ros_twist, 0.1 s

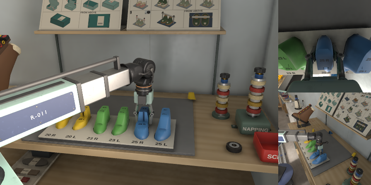R 675 26 44, 0 1 -100, 58 -81 -1, 44. Base. Camera 38 -641 532, 63 68 -37, 73 -68 -2

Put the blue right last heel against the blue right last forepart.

twist: {linear: {x: -0.001, y: 0.000, z: -0.005}, angular: {x: 0.00, y: 0.00, z: 0.00}}
gripper: {position: 0.062}
cmd_vel: {linear: {x: 0.000, y: 0.000}, angular: {z: 0.00}}
